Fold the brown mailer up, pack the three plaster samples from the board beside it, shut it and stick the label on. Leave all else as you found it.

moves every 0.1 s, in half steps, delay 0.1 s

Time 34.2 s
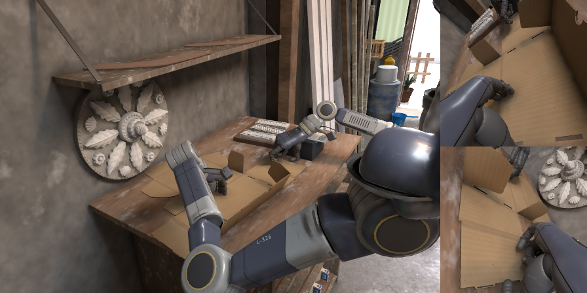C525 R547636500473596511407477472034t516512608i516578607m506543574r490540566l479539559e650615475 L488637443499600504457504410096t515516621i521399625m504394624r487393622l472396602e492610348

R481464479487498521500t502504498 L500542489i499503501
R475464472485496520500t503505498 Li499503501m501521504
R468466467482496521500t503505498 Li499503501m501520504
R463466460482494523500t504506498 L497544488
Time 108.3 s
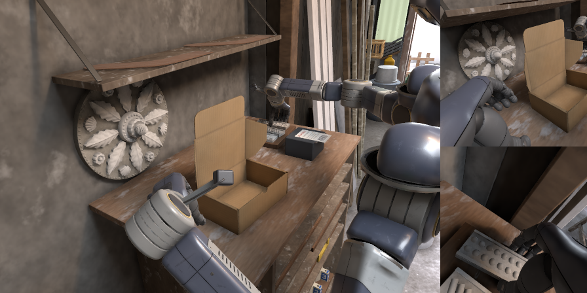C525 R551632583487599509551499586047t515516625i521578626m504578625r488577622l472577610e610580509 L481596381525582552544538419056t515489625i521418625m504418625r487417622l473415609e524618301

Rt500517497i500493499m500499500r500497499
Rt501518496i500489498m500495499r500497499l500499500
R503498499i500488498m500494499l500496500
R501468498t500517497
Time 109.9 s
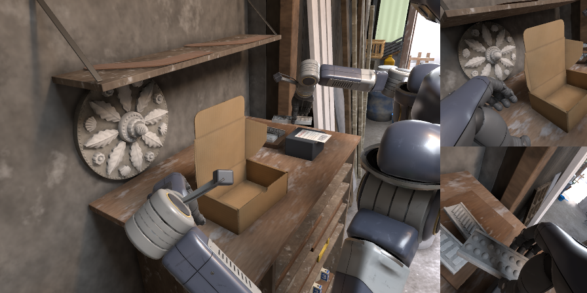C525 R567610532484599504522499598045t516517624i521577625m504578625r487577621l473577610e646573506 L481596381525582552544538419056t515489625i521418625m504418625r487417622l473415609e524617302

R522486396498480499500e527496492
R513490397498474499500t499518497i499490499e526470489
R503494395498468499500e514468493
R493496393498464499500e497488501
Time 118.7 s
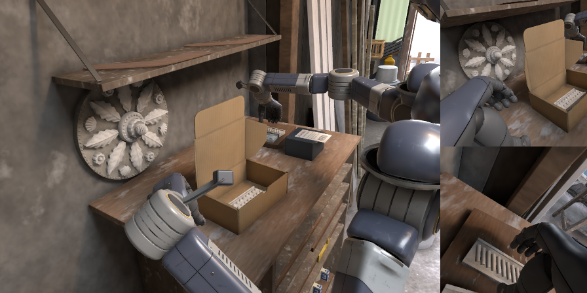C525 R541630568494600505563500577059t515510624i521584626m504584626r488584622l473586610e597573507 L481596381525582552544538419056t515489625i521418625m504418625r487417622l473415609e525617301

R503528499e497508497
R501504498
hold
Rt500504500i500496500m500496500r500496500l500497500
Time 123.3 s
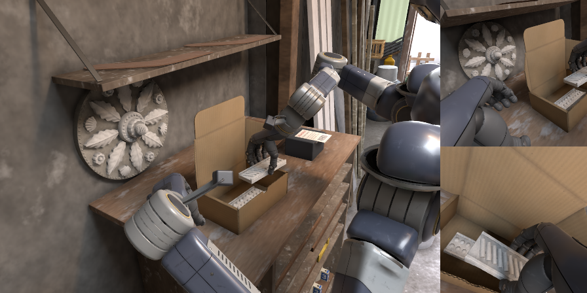C525 R515611442495600494427501569045t514517624i521576625m504577625r487577621l473573609e578556496 L481596381525582552544538419056t515489625i521418625m504418625r487417622l473415609e524617301

R447502482499488502500e473512482
Re493504495
R503498503
hold
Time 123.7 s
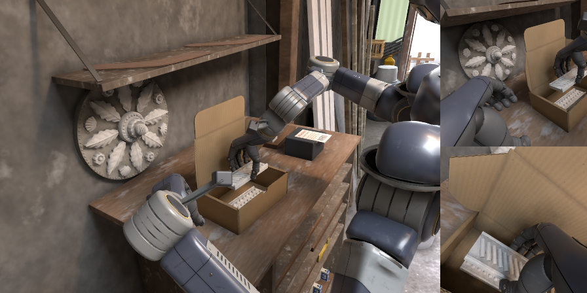C525 R510611440494600493425500566045t514517624i521576625m504577625r487577621l473573609e575557493 L481596381525582552544538419056t515489625i521418625m504418625r487417622l473415609e524617301

Rt501518497
hold
R503498503
R505498504
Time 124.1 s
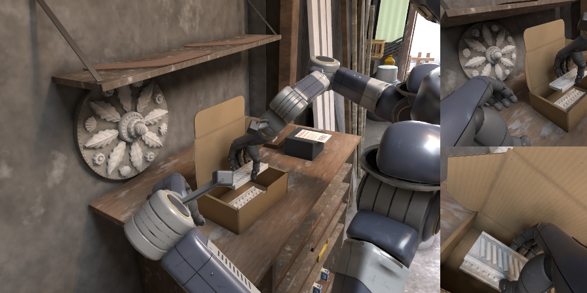C525 R510611441494600493425500566045t514517624i521576625m504577625r487577621l473573609e575557493 L481596381525582552544538419056t515489625i521418625m504418625r487417622l473415609e524617301

hold
R504498502
hold
hold
R500538504t502528493i499484497m501493499r501496500
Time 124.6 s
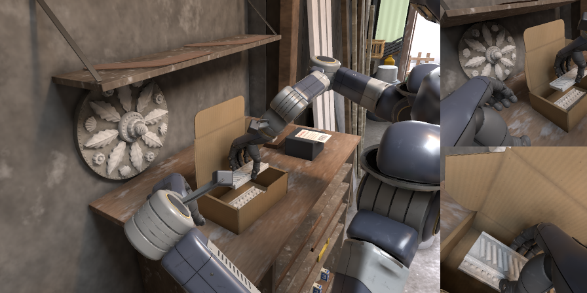C525 R510611441494600493425500566045t514517624i521576625m504577625r487577621l473573609e575558494 L481596381525582552544538419056t515489625i521418625m504418625r487417622l473415609e524617301

R498574506t503535490i499481496m501491498
R498578506i499480496r501495499e493540501
R498564504t503535490i499479496m500490498l500499500e493528497
R502552501e494524498
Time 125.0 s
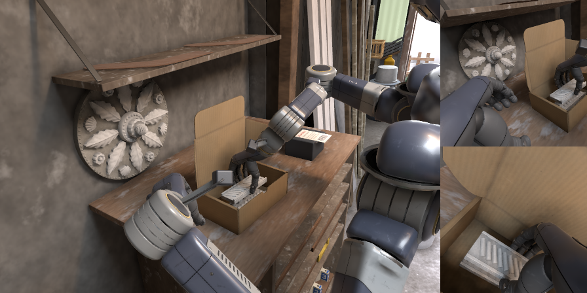C525 R509627442494600493425500566044t514517624i521576626m504577625r488577622l473572609e574566494 L481596381525582552544538419056t515489625i521418625m504418625r487417622l473415609e524617301

R504538502t502527493i499484497m500493498r500496499
R504518502t501510498i500495499m500498499r500499500
R502504501t500499500i500501500m500501500r500501500l500502500
Rt500499500i500503500m500503500r500503500l500503500
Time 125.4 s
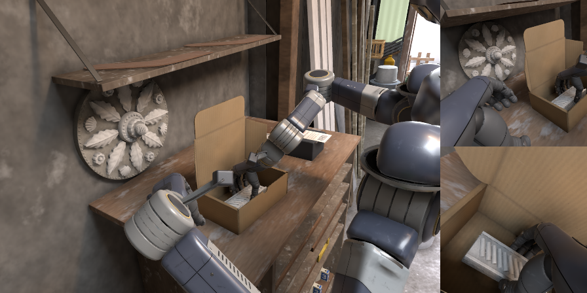C525 R509632442494600493425500566047t515515624i521577626m504577625r488577621l473573609e573568494 L481596381525582552544538419056t515489625i521418625m504418625r487417622l473415609e524617301

Rt500498500i500503500m500504500r500504500l500505500
Rt500497500i500504500m500505500r500505500l500504500
Rt500493500i500505500m500504500r500505500l500509500
Rt500495500
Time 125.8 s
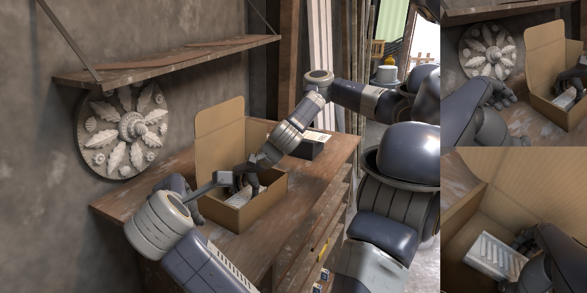C525 R509633442494600493425500566057t515510624i521583626m504583625r488583621l473581610e573569494 L481596381525582552544538419056t515489625i521418625m504418625r487417622l473415609e524617301

Rt500498500l500506500
Rl500503500
R504492502
R504454500
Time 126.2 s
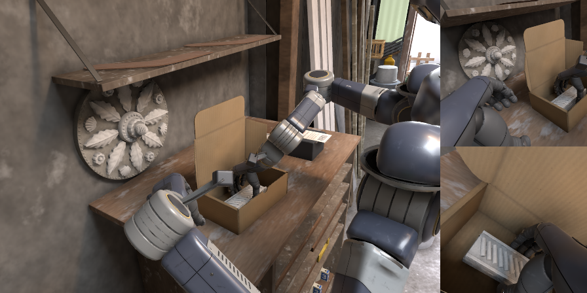C525 R509631442495600493425500566059t514509624i521584626m504583625r488584621l473586610e573568494 L481596381525582552544538419056t515489625i521418625m504418625r487417622l473415609e524617301

R510412498e508456501
R522400500500502500500t501501500e514444502
R538410508500506500500e525448508
R566444519500512500500
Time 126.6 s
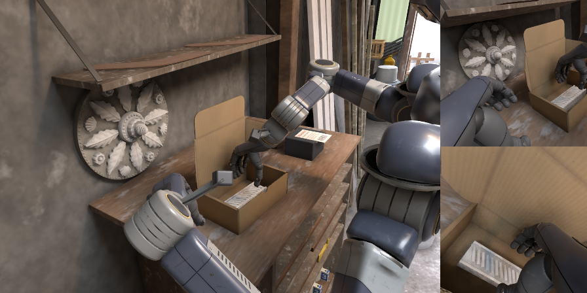C525 R515611443494600494427500569058t515510624i521584626m504583625r488584621l473586610e577558495 L481596381525582552544538419056t515489625i521418625m504418625r487417622l473415609e524617301

R591478532500518500500
R599494542500520500500
R598498550501522498500e568494535
R590498558501524498500e577490533
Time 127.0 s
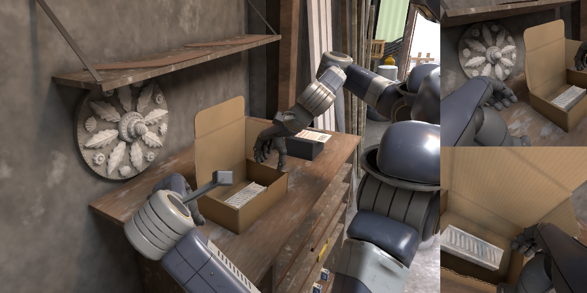C525 R536609453493600495439500579058t515510624i521584626m504583625r488584621l473586610e590555502 L481596381525582552544538419056t515489625i521418625m504418625r487417622l473415609e524617301

R584496568500526500500e592504535
R576496576498528499500e598530535
R570496582499528497500e602542531
R562498589501528498500e610532518
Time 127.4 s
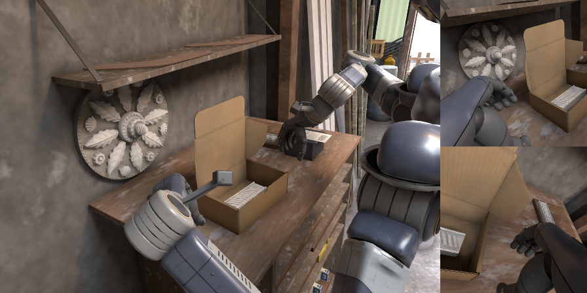C525 R552608470492600496457500590058t515510624i521584626m504583625r488584621l473586610e612560509 L481596381525582552544538419056t515489625i521418625m504418625r487417622l473415609e524617301

R553498590500528500500e616506504
R536496583500532500500e587492496
R520496576503534499500e545494495
R504498573503536499500e518498499
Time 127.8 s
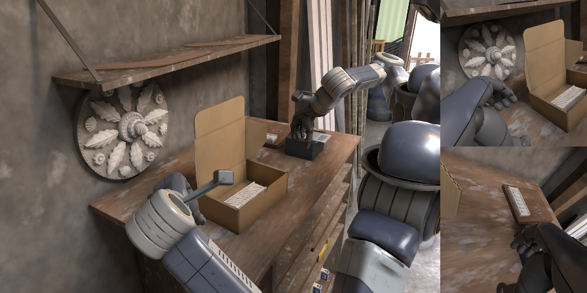C525 R559608488492600498480500598058t515510624i521584626m504583625r488584621l473586610e631561509 L481596381525582552544538419056t515489625i521418625m504418625r487417622l473415609e524617301

R495500572500536500500e503494497
R489500571500536500500
R485500572502536501500
R477504575502534501500
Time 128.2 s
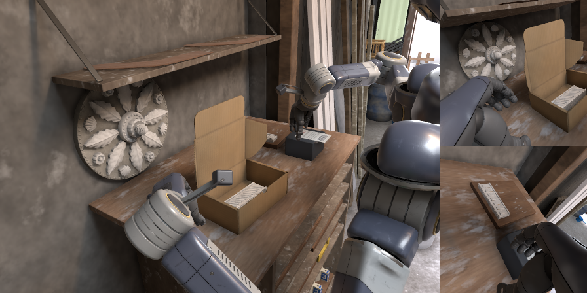C525 R557608503492600500505500600058t515510624i521584626m504583625r488584621l473586610e630560509 L481596381525582552544538419056t515489625i521418625m504418625r487417622l473415609e524617301

R470508581502530501500
R461512586500526500500e464498502
R456514588500522500500e459488500
R451514590502522501500e448496500
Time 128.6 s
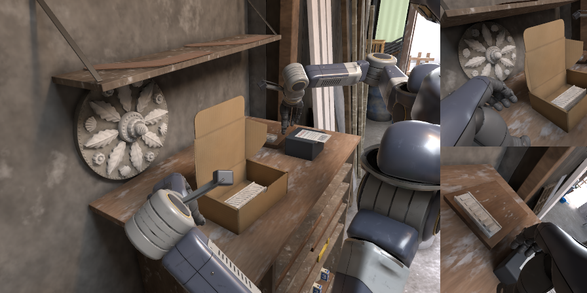C525 R549611522492600501526501597058t515510624i521584626m504583625r488584621l473586610e623560510 L481596381525582552545538419056t515489625i521418625m504418625r487417622l473415609e524617301

R449516589502522501500e439510500
R449516589502520501500e434516498
R449518589502520501500e427516493
R447516588502522501500e415516485
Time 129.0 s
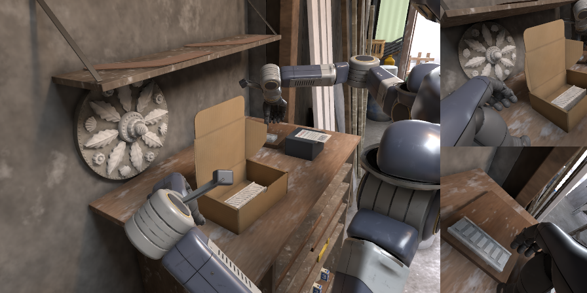C525 R536615545493600503544500590058t515510624i521584626m504583625r488584621l473586610e608563509 L481596381525582552544538419056t515489625i521418625m504418625r487417622l473415609e525617301

R450514581502520501500
R471508548502512501500
R492502514
hold
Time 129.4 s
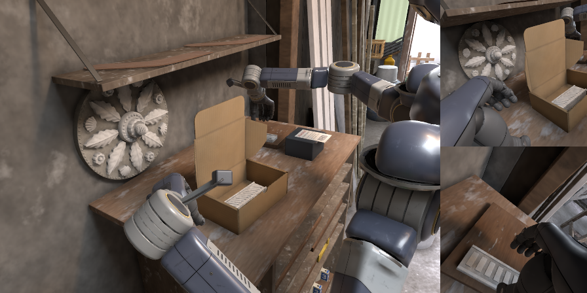C525 R531617554493600504551500586058t515510624i521584626m504583625r488584621l473586610e596565506 L481596381525582552544538419056t515489625i521418625m504418625r487417622l473415609e524617301

hold
hold
R500500500
R499518497
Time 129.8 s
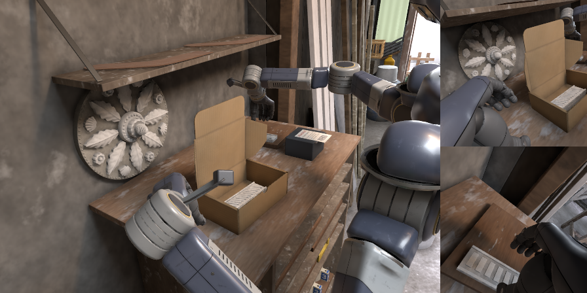C525 R531617554493600504550500586058t515510624i521584626m504583625r488584621l473586610e597565506 L481596381525582552544538419056t515489625i521418625m504418625r487417622l473415609e524617301

R500552496
R500568496
R501562498
R503542499e498516499
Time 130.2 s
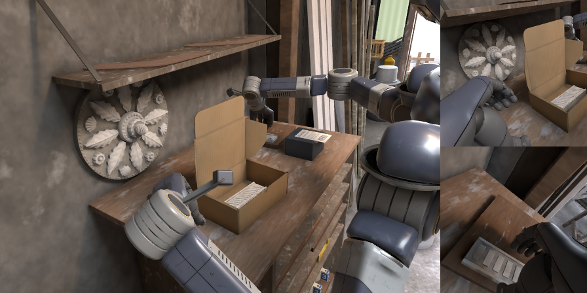C525 R530631554493600504550500586058t515510624i521584626m504583625r488584621l473586610e596572507 L481596381525582552544538419056t515489625i521418625m504418625r487417622l473415609e524617301

hold
hold
R503502499
Rt500509500i500493500m500492501r500492500l500493500
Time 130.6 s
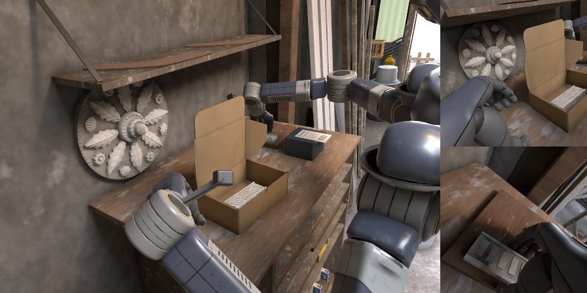C525 R530632554493600505550499586058t515510624i521584626m504583625r488584621l473585610e596572507 L481596381525582552544538419056t515489625i521418625m504418625r487417622l473415609e524617301

Rt500512500i500489500m500488501r500488500l500489500
R501502498499500502500t500512500i500489500m500488500r500488500l500490499
Rt500502500i500499500m500501500r499500500l500497499
Rt500511498i500498499m500502499r500499500
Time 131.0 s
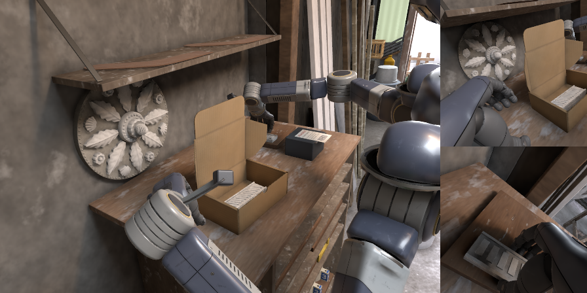C525 R530632554493600505550499586047t516515625i521577626m504577625r487576622l473575609e596572507 L481596381525582552544538419056t515489625i521418625m504418625r487417622l473415609e524617301

Rt500518496i500495498m500501499
Rt500517497i500493499m500498500
Rt500517497i500489499m500494500r500497499l500498500
R503482499
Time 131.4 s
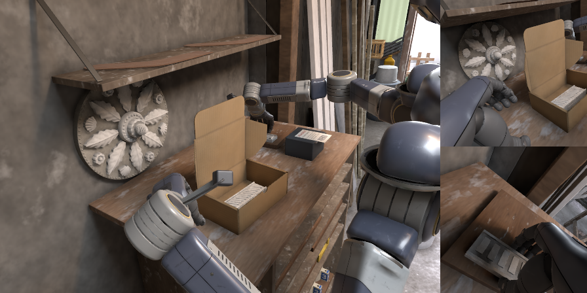C525 R530632554493600505550499586045t516518624i521578625m504578625r487577622l473575609e596572507 L481596381525582552544538419056t515489625i521418625m504418625r487417622l473415609e524617301

R503452499t499517497
R508428491500498500500
R519426471500494500500
R531440448500488500500e545464511
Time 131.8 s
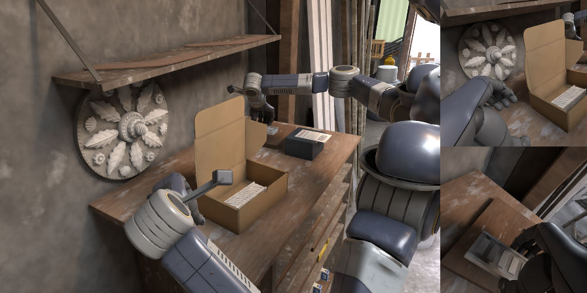C525 R533618549493600504547500588045t516517624i521577626m504577626r487577622l473574609e600567507 L481596381525582552544538419056t515489625i521418625m504418625r487417622l473415609e524617301

R544462427500482500500e566472513
R552478413499480502500e571480511
R555482411497478501500e567486507
R555482411498478499500e562486502
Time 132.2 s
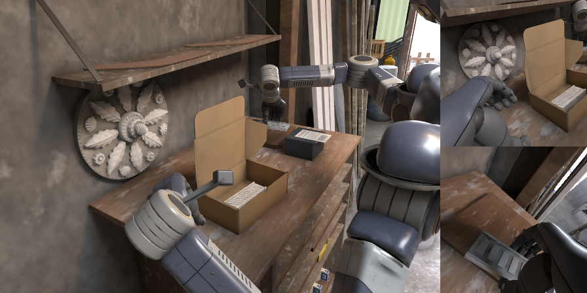C525 R543612530491600503533500594045t516517624i521577626m504577626r487577622l473574609e615561510 L481596381525582552544538419056t515489625i521418625m504418625r487417622l473415609e524617301

R554482410500478500500e556490500
R553484407498478499500e546504500
R549484406498478499500e533506499
R542486411498476499500e529496497
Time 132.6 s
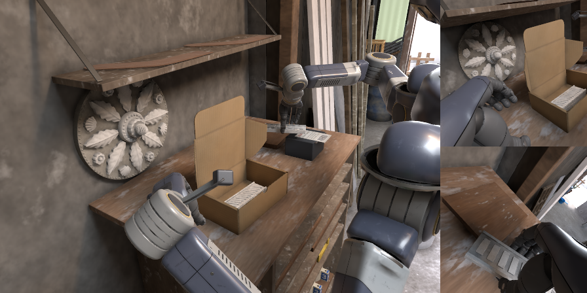C525 R554609510491600502516499599045t516517624i521577626m504577626r487577622l473574609e627561509 L481596381525582552544538419056t515489625i521418625m504418625r487417622l473415609e524617301

R532492420498470499500
R523494425498466499500
R518496427498464499500
R514498427500464500500
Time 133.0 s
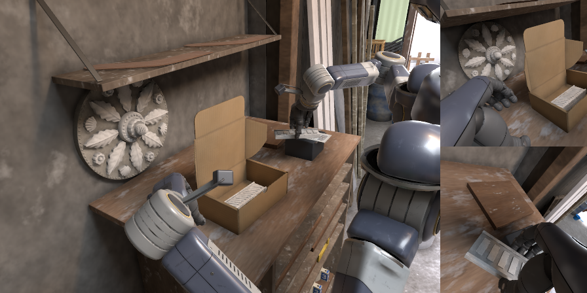C525 R558608495491600500494500600045t516517624i521577626m504577626r487577622l473574609e631560509 L481596381525582552544538419056t515489625i521418625m504418625r487417622l473415609e524617301

R506500429500464500500e495502502
R496500427498464499500
R485500422498466499500e449512507
R471502416498468499500e419504502
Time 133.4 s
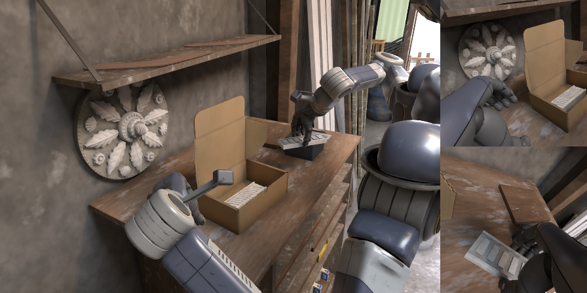C525 R557608476492600497464500593045t516517624i521577626m504577626r487577622l473574609e625562510 L481596381525582552544538419056t515489625i521418625m504418625r487417622l473415609e524617301

R453502412500470500500e394486494
R441502414500472500500e388474483
R436502416497474501500e397464471
R433504423497474501500e407474467
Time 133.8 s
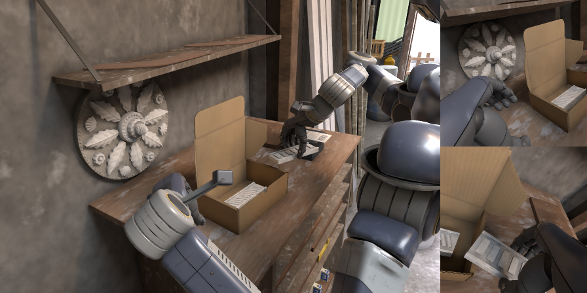C525 R545609460493600496447500585045t516517624i521577626m504577626r487577622l473574609e602556506 L481596381525582552544538419056t515489625i521418625m504418625r487417622l473415609e524617301

R427504432499474502500t498517497r501497500e413494465
R418504441499476502500e423504467
R410504451500478500500e430508466
R406504460500480500500e439508465
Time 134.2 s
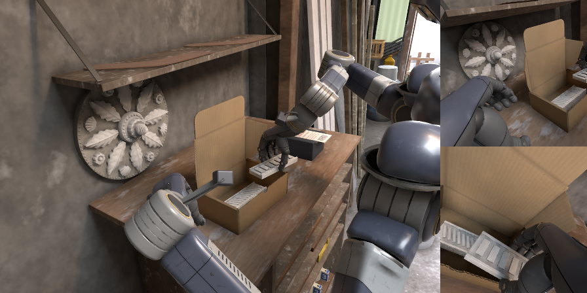C525 R526610446494600494432500574045t514517624i521577626m504577626r488577622l473574609e583556499 L481596381525582552544538419056t515489625i521418625m504418625r487417622l473415609e524617301

R404504466499480502500e447510466
R428502476499484502500
R467500490t501518497i500491499
hold
